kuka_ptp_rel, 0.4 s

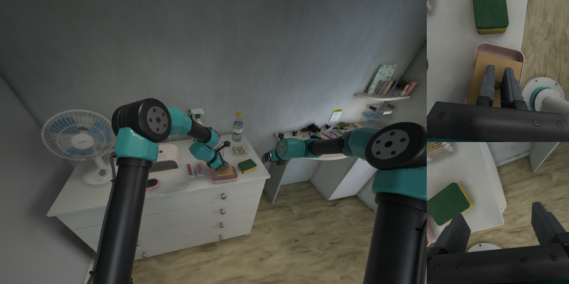R joints 6 44 91 158 -15 -5, 745 -202 102, 50 15 -85, 23 -97 -3, 94. L joints -9 48 92 38 27 86, 676 51 79, 24 -61 -75, -93 -37 0, 13. Camera 56 14 715, 78 12 -61, 16 -99 0

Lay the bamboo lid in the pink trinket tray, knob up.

L: PTP_REL {A1 0.94, A2 2.10, A3 -0.34, A4 2.42, A5 -1.00, A6 -3.52}
L: GRIP(0.2)
